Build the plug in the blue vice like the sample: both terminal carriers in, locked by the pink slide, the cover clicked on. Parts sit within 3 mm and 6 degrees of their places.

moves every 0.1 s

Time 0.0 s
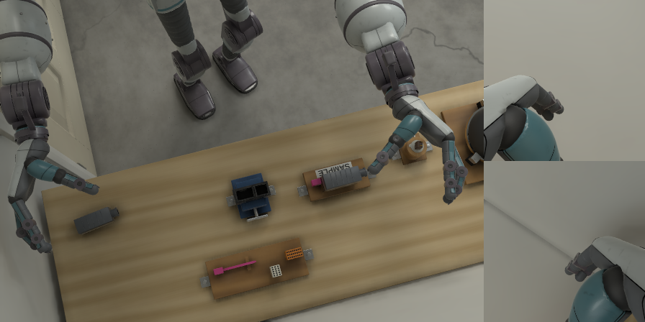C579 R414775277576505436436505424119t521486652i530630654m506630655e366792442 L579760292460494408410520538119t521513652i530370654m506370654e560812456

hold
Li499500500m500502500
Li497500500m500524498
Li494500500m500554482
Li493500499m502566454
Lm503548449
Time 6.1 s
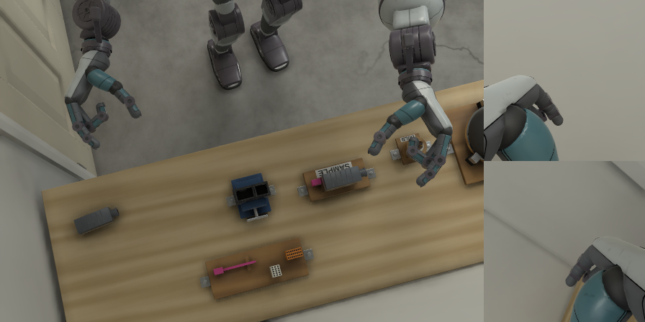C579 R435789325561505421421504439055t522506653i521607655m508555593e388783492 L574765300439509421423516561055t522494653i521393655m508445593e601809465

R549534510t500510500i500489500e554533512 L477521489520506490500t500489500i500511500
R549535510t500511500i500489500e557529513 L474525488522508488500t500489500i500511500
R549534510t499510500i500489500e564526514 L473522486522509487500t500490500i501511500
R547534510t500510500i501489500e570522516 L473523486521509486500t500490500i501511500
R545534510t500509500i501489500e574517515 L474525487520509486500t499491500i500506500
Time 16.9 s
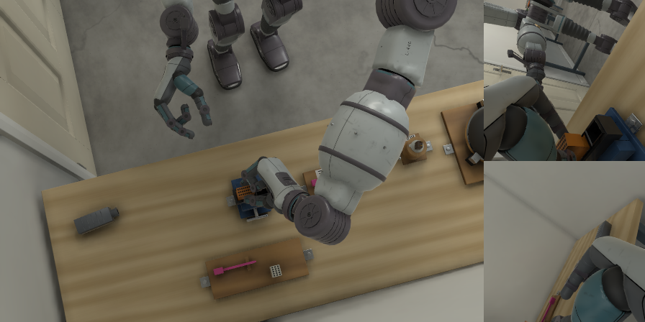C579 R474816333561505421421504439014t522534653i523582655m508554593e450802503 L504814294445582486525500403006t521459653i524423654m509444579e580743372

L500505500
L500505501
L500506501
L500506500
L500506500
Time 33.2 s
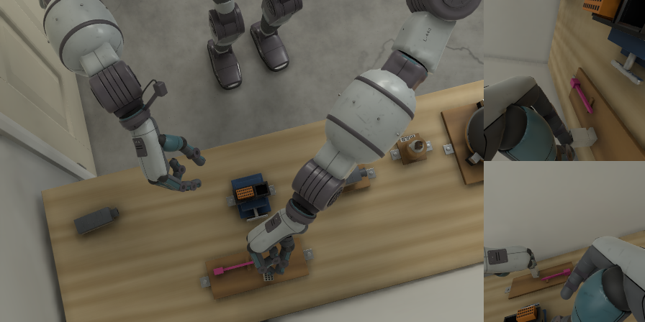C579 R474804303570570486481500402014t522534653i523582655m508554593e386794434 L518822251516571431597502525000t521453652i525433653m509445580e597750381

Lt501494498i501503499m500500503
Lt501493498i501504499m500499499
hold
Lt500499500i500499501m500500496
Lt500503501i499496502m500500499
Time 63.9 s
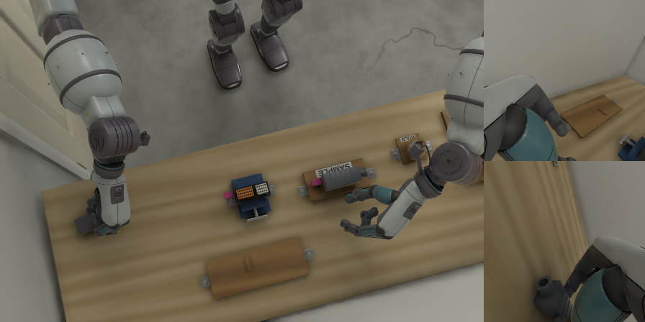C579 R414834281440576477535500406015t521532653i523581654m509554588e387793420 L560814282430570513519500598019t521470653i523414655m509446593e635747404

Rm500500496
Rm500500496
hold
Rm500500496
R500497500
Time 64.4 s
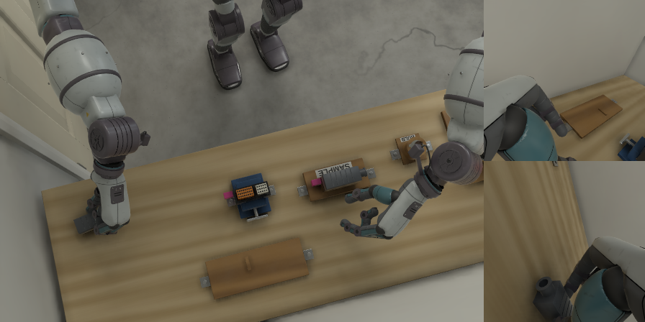C579 R414834281440576477535500406015t521532653i523581655m509554582e387793420 L560814282430570513519500598019t521470653i523414655m509446593e635747404

R500492500m500500496
R506484501
R515476502
R529475504500502500500t504532489m500502499
R545480507
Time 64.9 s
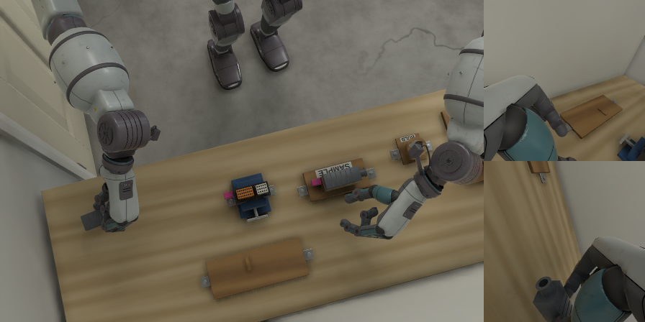C579 R423823282440577478534500406015t521533653i523581655m509555579e388793417 L560814282430570513519500598019t521470653i523414655m509446593e635747404

R555484509500503500500
R558486509500503500500
R559487509500503500500
R559487510
R558488509501502500500
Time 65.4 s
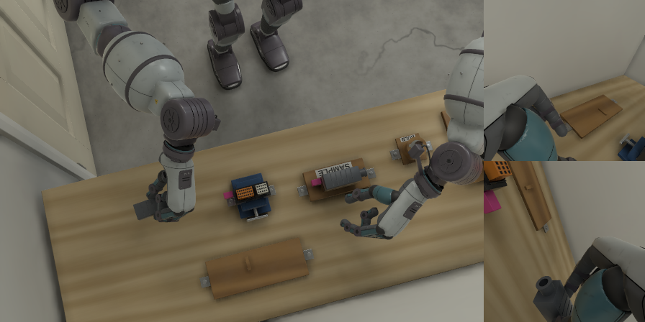C579 R455816287439577480530499405015t521533653i523581655m509556579e408803408 L560814282430570513519500598019t521470653i523414655m509446593e635747404

R558488509501503499500e543511480
R559487509500503499500
R559487509500503500500
R558490509
R558491509500502500500
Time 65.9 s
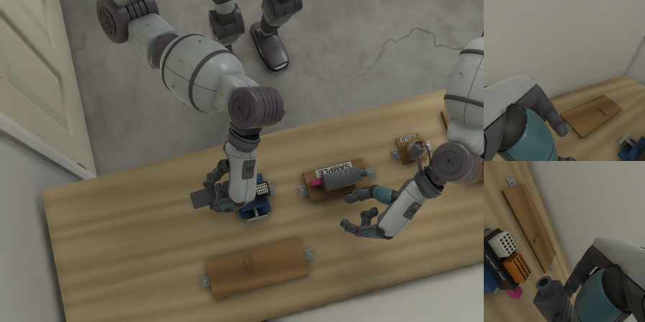C579 R487809292438577483525499403015t521533653i523581655m509556579e433808398 L561814282430570513519500598019t521470653i523414655m509446593e635747404

R553495509500502500500
R546500507500502500500
R534504505
R520506504e514500498
R509506502500500499500e505500499
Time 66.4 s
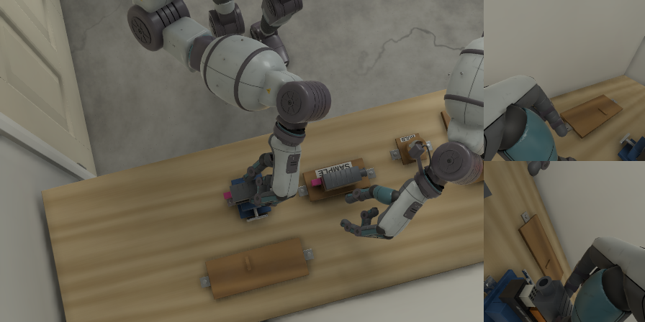C579 R506810295438577485523499403015t521533653i523581655m509556579e452809395 L561814282430570513519500598019t521470653i523414655m509446593e635747404

hold
R500501500
hold
hold
R502502500
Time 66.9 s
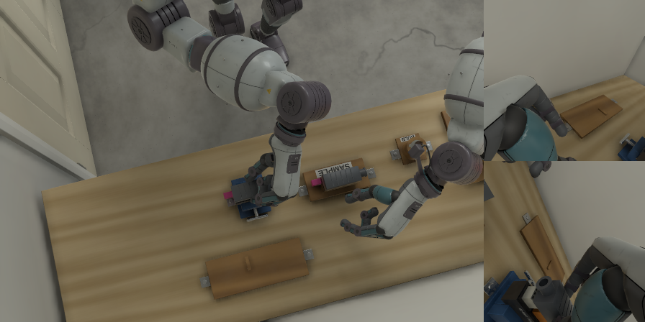C579 R507811295438577485523499403015t521533653i523581655m509556579e452809395 L561814282430570513519500598019t521470653i523414655m509446593e636747404

R503504500500501500500
R502508500
R500510500
R500510501
R500507500
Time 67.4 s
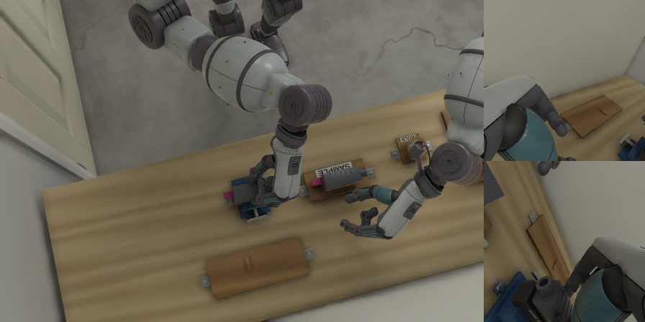C579 R507815295438577485522499402015t521533653i523581655m509556579e452810397 L560814282430570513519500598019t521470653i523414655m509446593e636747404

R500504500
hold
hold
hold
R500500500498500501500
R500501501
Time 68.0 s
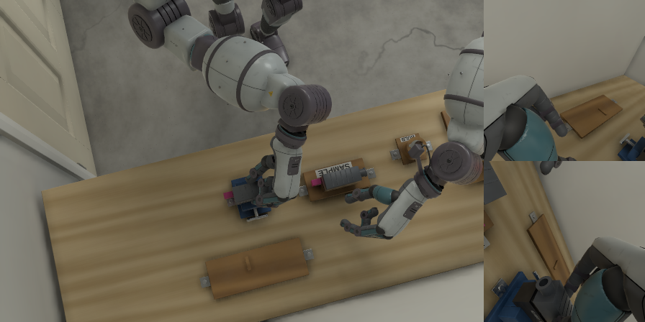C579 R507816295438577484522498402015t521533653i523581655m509556579e452810397 L561814282430570513519500598019t521470653i523414655m509446593e636747404

R500503501
R500504500499500500500
R500505500
R500506500
R500508500t505531490
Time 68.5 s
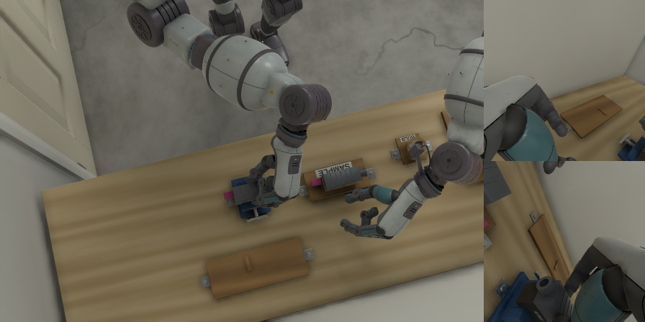C579 R507817295437576483522496402015t520533653i523581655m509556579e451811398 L561814282430570513519501598019t521470653i523414655m509446593e635747404

R500511500
R499513500
R499515500t505530490
R499515499
R499515499
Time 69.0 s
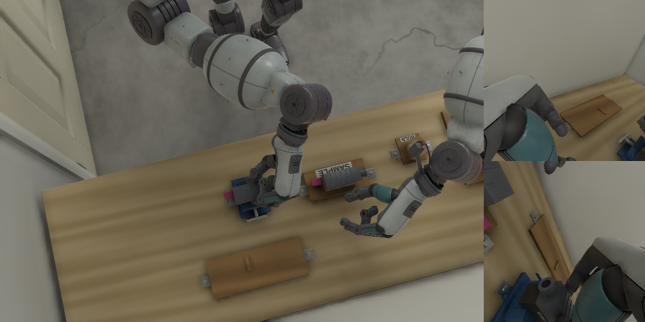C579 R508818295437576483521495402015t517533652i523582655m509556579e452811399 L560814283430570513519501598019t521470653i523414655m509446593e635747405

R498514499
hold
hold
R498509499
R499505499
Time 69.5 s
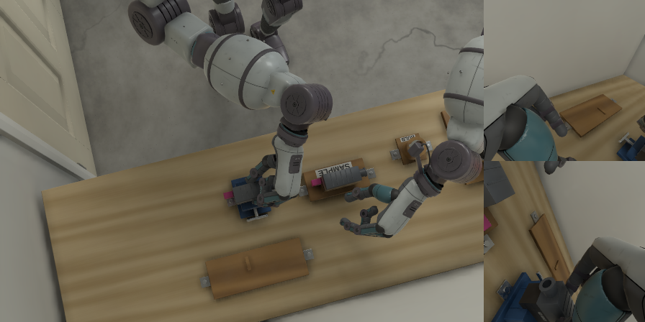C579 R508818295437576483521495402015t517534652i523582655m509556579e452811399 L560814283430570513519500598019t521470653i523414655m509446593e635747404

R500501499
R500498500
R500498500
hold
hold
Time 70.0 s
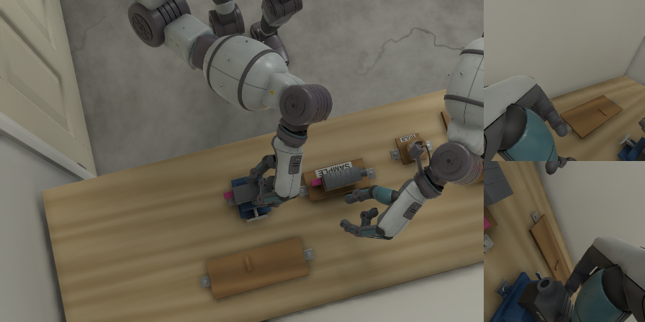C579 R508818295437576483522497402015t519533652i523581655m509556579e452811398 L560814282430570513519501598019t521470653i523414655m509446593e636747404

hold
R500500500
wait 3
Rt503527492i505473490
Rt501511498i502488497
Rt500499500i500501500
hold
Ri499501500
Rt500500499
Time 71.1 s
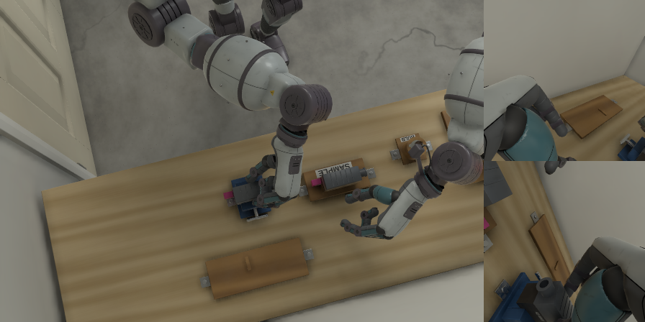C579 R508818295437576483522497402019t519530653i523584655m509556579e452811398 L561814282430570513519501598019t521470653i523414655m509446593e636747404

Rt500499500i500502500
Rt500496500i499505500m500499503
Rt501496500i499505499m500499507
Rt502498501i500503500m500500507
R500500501i500501500m500500508
R501495501t501498501i499504500m500500507
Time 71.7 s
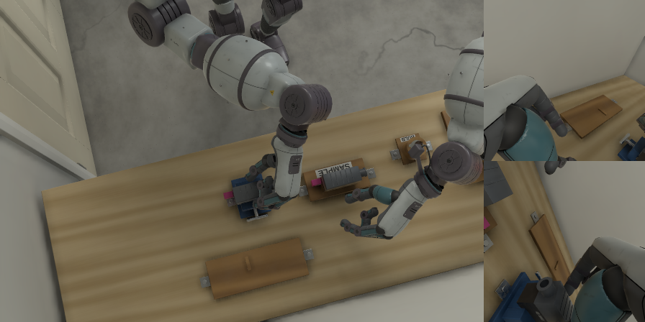C579 R508817295437576483522497403025t521526653i522589655m509555587e452811398 L561814282430570513519500598019t521470653i523414655m509446593e636747404

R502487501t500496500i499505500m499499506
R506475506t500496500m499500502
R510466513m500500501
R514464521t501499500m500500501
R516468527
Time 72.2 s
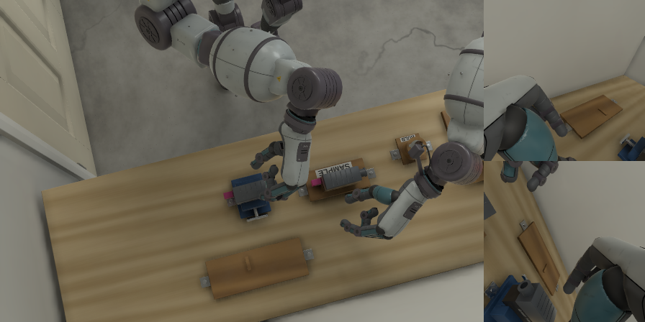C579 R512803300438576483522496403031t521523653i521594655m509555592e457810396 L561814282430570513519500598019t521470653i523414655m509446593e636747404

R514477524
R510485515
R505493507
hold
hold
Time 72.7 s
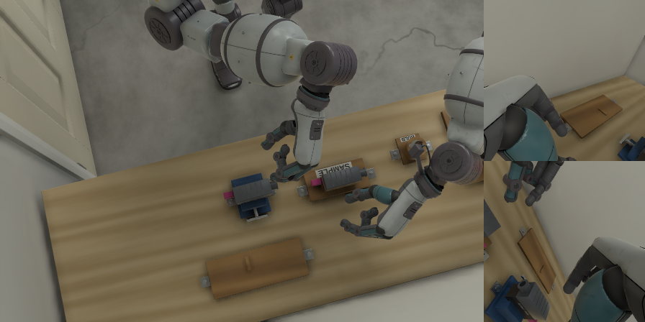C579 R516796308438576483522496403031t521523653i521594655m508554593e462810396 L560814282430570513519500598019t521470653i523414655m509446593e635747404

hold
hold
hold
hold
hold
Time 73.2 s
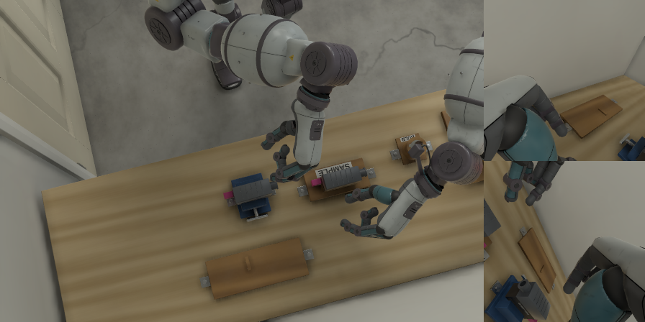C579 R516796308437576483522497402031t521523653i521594655m508554593e462810396 L561814282430570513519500598019t521470653i523414655m509446593e636747404

hold
hold
hold
hold
hold
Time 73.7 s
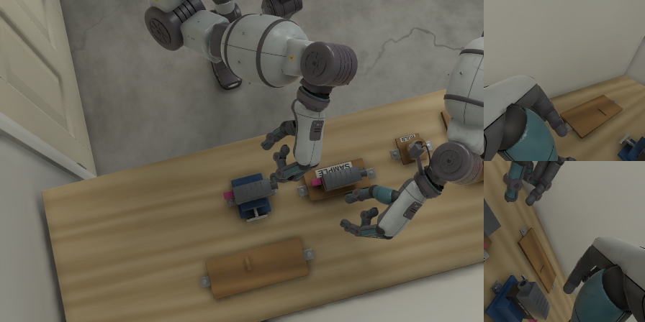C579 R516796308437576483522497402031t521523653i521594655m508554593e462810396 L560814282430570513519500598019t521470653i523414655m509446593e636747404

done
